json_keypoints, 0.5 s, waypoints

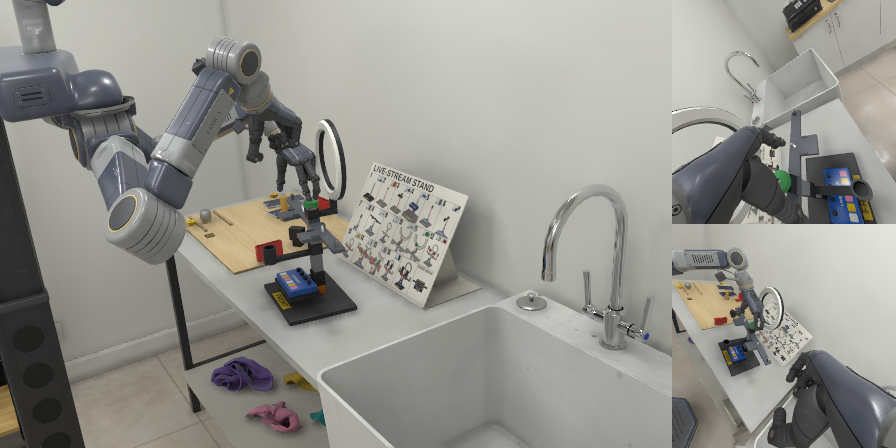R 348 -337 490, -7 16 -98, 91 42 0, 23, tips 16 20 107, 17 74 107, 6 43 74, -10 40 66, -22 39 59. L 543 -18 303, 0 0 -100, -28 96 0, 96, tips 15 12 123, 23 -101 126, 6 -106 125, -10 -40 66, -22 -39 59. Base. Camera -138 -1491 828, 44 82 -36, 87 -49 -8
{"right": {"points": [356.8, -356.8, 608.6, 328.3, -346.5, 490.5, 367.4, -328.3, 490.5], "thumb": [16.3, 20.3, 106.5], "index": [16.6, 73.6, 107.4], "middle": [6.1, 43.3, 73.8], "ring": [-10.1, 40.2, 66.1], "little": [-21.7, 38.8, 59.2]}, "left": {"points": [543.5, -18.0, 423.3, 526.8, 37.4, 303.3, 558.9, -74.0, 303.4], "thumb": [14.9, 12.4, 122.9], "index": [23.1, -101.1, 125.8], "middle": [6.3, -105.9, 124.7], "ring": [-10.0, -40.4, 66.0], "little": [-21.5, -39.1, 59.2]}, "base": [0.0, 0.0, 0.000]}

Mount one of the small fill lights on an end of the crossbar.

{"right": {"points": [355.5, -350.1, 610.6, 327.4, -340.4, 492.4, 366.2, -322.3, 492.4], "thumb": [16.5, 20.7, 106.6], "index": [16.6, 73.7, 107.4], "middle": [6.1, 43.6, 73.5], "ring": [-10.1, 40.2, 65.8], "little": [-21.5, 38.9, 58.7]}, "left": {"points": [542.5, -12.3, 423.8, 525.9, 42.6, 303.5, 558.1, -68.8, 304.1], "thumb": [15.0, 11.8, 123.1], "index": [23.5, -105.5, 123.9], "middle": [6.4, -106.1, 124.7], "little": [-21.4, -39.3, 58.7]}, "base": [0.2, 102.8, -0.152]}
